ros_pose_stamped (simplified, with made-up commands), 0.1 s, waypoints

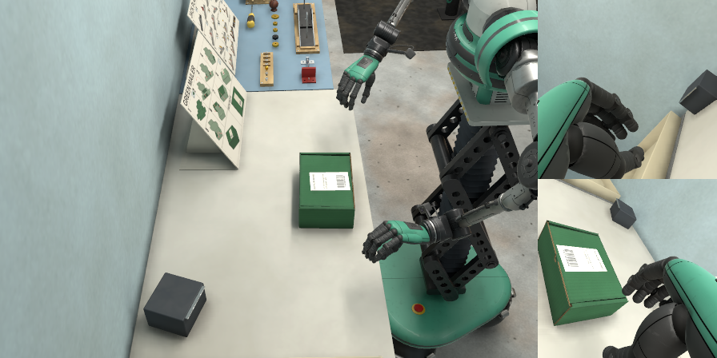R 327 -93 1015, 17 20 -96, 65 71 27, 61, tips 15 9 124, 21 85 125, 4 84 125, -13 85 122, -28 87 109. L 341 445 957, 71 39 -59, -65 4 -76, 16, tips 15 -31 124, 21 -62 125, 4 -62 125, -12 -63 121, -28 -65 109. Base. Camera 543 1354 2085, 3 -72 -69, -100 -1 -4
right_pose: {position: {x: 0.3270, y: -0.0930, z: 1.0152}, orientation: {x: 0.357, y: 0.924, z: 0.128, w: 0.045}}
right_gripper: {position: 0.0606}
right_thumb: {thumb_x: 0.0149, thumb_y: 0.0087, thumb_z: 0.1244}
right_index: {index_x: 0.0214, index_y: 0.0847, index_z: 0.1255}
right_middle: {middle_x: 0.0038, middle_y: 0.0839, middle_z: 0.1249}
right_ring: {ring_x: -0.0125, ring_y: 0.0847, ring_z: 0.1215}
right_little: {little_x: -0.0275, little_y: 0.0869, little_z: 0.1095}
left_pose: {position: {x: 0.3410, y: 0.4453, z: 0.9572}, orientation: {x: -0.674, y: 0.583, z: -0.159, w: 0.425}}
left_gripper: {position: 0.0164}
left_thumb: {thumb_x: 0.0150, thumb_y: -0.0309, thumb_z: 0.1242}
left_index: {index_x: 0.0212, index_y: -0.0625, index_z: 0.1251}
left_middle: {middle_x: 0.0038, middle_y: -0.0621, middle_z: 0.1250}
left_ring: {ring_x: -0.0122, ring_y: -0.0627, ring_z: 0.1215}
left_little: {little_x: -0.0278, little_y: -0.0648, little_z: 0.1094}
base: {forward: 0.0000, left: 0.0000, turn_left: 0.000}

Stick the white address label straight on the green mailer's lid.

right_pose: {position: {x: 0.3289, y: -0.0918, z: 1.0141}, orientation: {x: 0.357, y: 0.925, z: 0.125, w: 0.043}}
right_gripper: {position: 0.0615}
right_thumb: {thumb_x: 0.0148, thumb_y: 0.0088, thumb_z: 0.1244}
right_index: {index_x: 0.0213, index_y: 0.0856, index_z: 0.1254}
right_middle: {middle_x: 0.0038, middle_y: 0.0833, middle_z: 0.1249}
right_ring: {ring_x: -0.0125, ring_y: 0.0851, ring_z: 0.1215}
right_little: {little_x: -0.0274, little_y: 0.0864, little_z: 0.1095}
left_pose: {position: {x: 0.3423, y: 0.4462, z: 0.9565}, orientation: {x: -0.675, y: 0.583, z: -0.158, w: 0.424}}
left_gripper: {position: 0.0165}
left_thumb: {thumb_x: 0.0147, thumb_y: -0.0302, thumb_z: 0.1239}
left_index: {index_x: 0.0214, index_y: -0.0622, index_z: 0.1259}
left_middle: {middle_x: 0.0038, middle_y: -0.0617, middle_z: 0.1250}
left_ring: {ring_x: -0.0122, ring_y: -0.0622, ring_z: 0.1213}
left_little: {little_x: -0.0280, little_y: -0.0645, little_z: 0.1094}
base: {forward: -0.0001, left: -0.0003, turn_left: 0.000}
